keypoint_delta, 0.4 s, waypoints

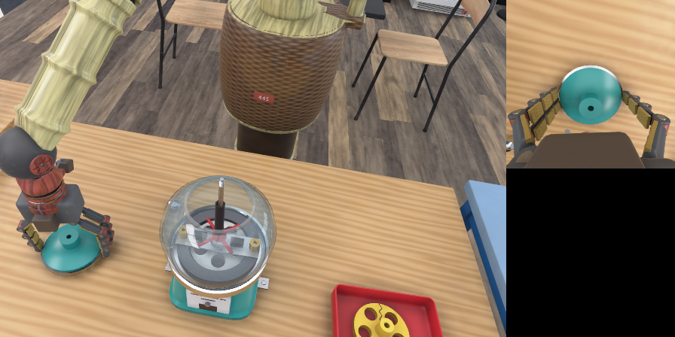R -311 693 393, 0 100 0, -100 0 -6, 122. Base. Camera 1422, 7 73 68, 100 -9 0

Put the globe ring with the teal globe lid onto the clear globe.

R554372491493500514508499485 B500500500
